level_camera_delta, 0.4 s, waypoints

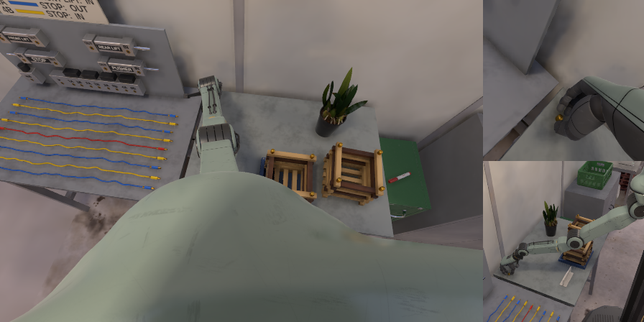R -143 854 733, 0 100 0, -3 0 100, 22, tips 19 36 149, 31 76 150, 8 77 150, -14 48 80. Base. Camera 878, 0 90 44, 100 0 0

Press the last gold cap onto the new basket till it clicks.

R500503500500500500487t500506500i500490500m500493500r500500500
